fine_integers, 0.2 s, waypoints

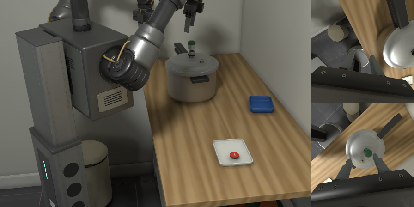R 572 25 1162, -2 23 -97, 85 52 11, 62. L 492 237 1087, 0 0 -100, 35 -94 0, 45. Base. Camera -587 -1302 1702, 52 72 -46, 80 -60 -4
57174,2523,116231,-14501,-26310,-2901,6246,49153,23701,108739,30904,5556,22,4486,0,0,0

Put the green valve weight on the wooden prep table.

58852,3153,112984,-18496,-22449,-3412,6246,49174,23714,108819,30907,5546,13,4486,-4,0,0
